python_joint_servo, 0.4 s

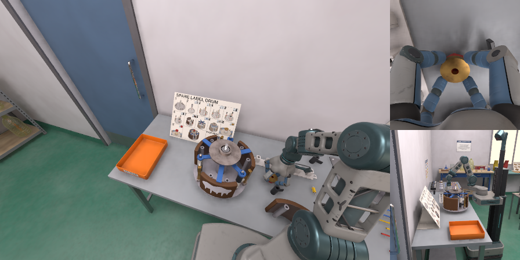R joints 48 -51 17 129 0 34 -126, 470 -111 36, 0 0 -100, -62 79 0, 49, tips 0 -34 157, 34 0 157, 0 34 158, -35 0 157. Torso joints 585. Base. Camera 18 186 740, 68 20 -71, 28 -96 0
arm.servo_j([0.838, -0.884, 0.302, 2.256, 0.005, 0.586, -2.191])
arm.gripper.move(0.049)
arm.move_thumb(0.000, -0.034, 0.157)
arm.move_index(0.034, 0.000, 0.157)
arm.move_middle(0.000, 0.034, 0.158)
arm.move_ring(-0.035, 0.000, 0.157)
torso.move(0.585)
base.move(0.000, 0.000, 0.000)

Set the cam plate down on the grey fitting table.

arm.gripper.move(0.070)
arm.move_thumb(0.000, -0.044, 0.157)
arm.move_index(0.046, 0.000, 0.157)
arm.move_middle(0.000, 0.044, 0.158)
arm.move_ring(-0.045, 0.000, 0.157)
